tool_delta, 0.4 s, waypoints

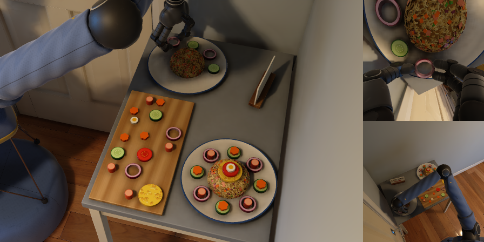R -7 1145 1197, -1 100 0, -77 -1 -64, 38, tips 0 -31 158, 15 30 159, -15 31 159. Base. Camera 1181, 1 80 60, 100 -2 0

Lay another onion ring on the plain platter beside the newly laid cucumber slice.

R500501502500500500496t500502499i500498500m500498500 B500500500
